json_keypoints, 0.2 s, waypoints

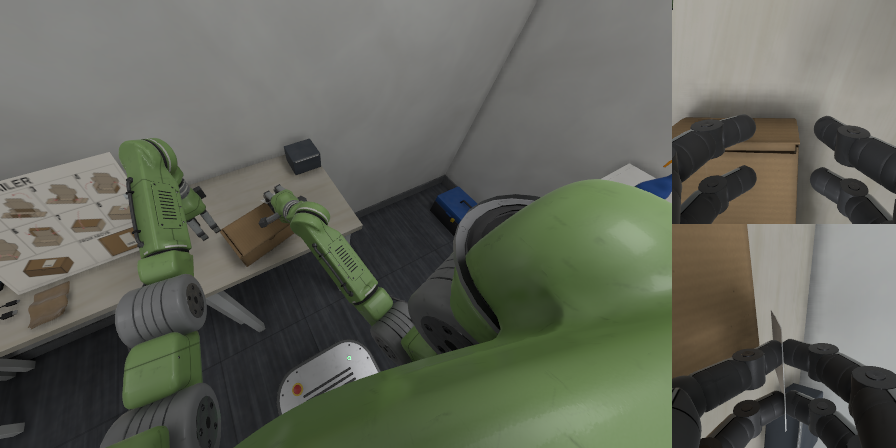R 609 -80 913, 86 17 -49, 48 11 87, 0, tips 18 -6 145, 18 5 146, -18 5 146, -18 -5 146. L 606 132 906, 0 0 -100, 97 25 0, 35, tips 19 26 146, 18 -25 146, -18 -26 146, -18 26 146. Base. Camera 96 -33 1481, 49 -26 -83, -46 -89 0
{"right": {"points": [505.8, -99.6, 972.2, 603.7, -80.6, 904.7, 613.3, -78.5, 922.1], "thumb": [18.4, -5.5, 145.2], "index": [18.4, 4.6, 146.4], "middle": [-18.4, 5.2, 146.1], "ring": [-18.4, -5.0, 145.9]}, "left": {"points": [606.4, 132.6, 1025.6, 633.0, 138.9, 905.6, 579.7, 125.3, 905.6], "thumb": [18.6, 25.6, 146.4], "index": [18.4, -25.4, 146.2], "middle": [-18.4, -25.7, 146.4], "ring": [-18.4, 25.7, 146.2]}, "base": [0.0, 0.0, 0.000]}

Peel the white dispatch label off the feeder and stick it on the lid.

{"right": {"points": [471.8, -57.2, 974.3, 565.3, -32.9, 902.5, 575.8, -30.1, 920.0], "thumb": [18.0, 13.5, 133.8], "index": [18.4, -26.0, 126.7], "middle": [-18.4, -25.0, 126.4], "ring": [-18.4, 25.1, 126.3]}, "left": {"points": [606.3, 133.1, 1025.0, 633.2, 138.7, 904.9, 579.9, 124.8, 905.0], "index": [18.4, -25.8, 146.3], "middle": [-18.4, -26.5, 146.6], "ring": [-18.4, 25.6, 146.2]}, "base": [-0.3, -0.1, 0.000]}
